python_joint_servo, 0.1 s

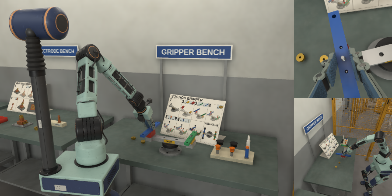R joints -25 32 -51 126 110 25 78, 559 -165 998, 59 -16 -79, -25 -97 1, 27. Torso joints 404. Base. Camera -952 -464 1581, 95 20 -25, 20 -98 -3
arm.servo_j([-0.436, 0.567, -0.893, 2.195, 1.922, 0.434, 1.366])
arm.gripper.move(0.027)
torso.move(0.404)
base.move(0.000, 0.000, 0.000)

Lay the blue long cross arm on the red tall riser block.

arm.servo_j([-0.437, 0.571, -0.894, 2.197, 1.933, 0.438, 1.357])
arm.gripper.move(0.045)
